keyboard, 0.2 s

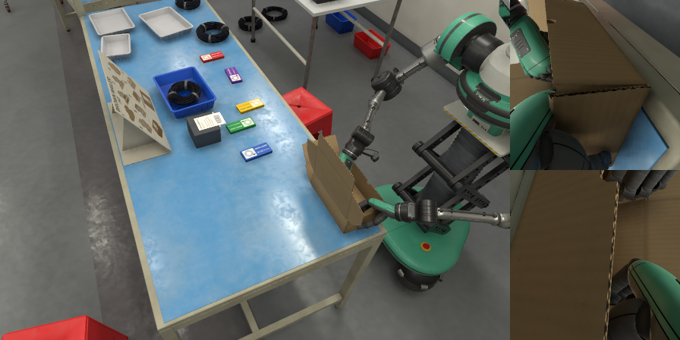R 277 1026 808, -61 79 6, -11 -1 -99, 0, tips 14 41 124, 18 54 125, 4 52 125, -12 50 121, -27 49 109. L 365 1015 637, -68 68 -26, 39 3 -92, 10, tips 17 -33 124, 21 -58 124, 4 -59 125, -13 -57 121, -27 -59 109. Base. Camera 1794, 1 76 65, 100 -1 0

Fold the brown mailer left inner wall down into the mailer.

R> d2 f6 s1 i1 l1 thumb -2 -7 5 index 0 5 2 middle -1 2 2 ring 0 2 1 little 0 1 0 L> f6 w2 k1 j2 x10
